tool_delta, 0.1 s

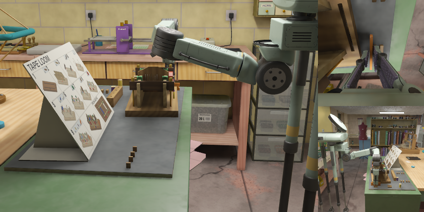R 44 398 1654, 0 100 0, 15 0 99, 13. Base. Camera 1306, 0 29 96, 100 0 0

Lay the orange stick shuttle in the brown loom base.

R500500500499499500487
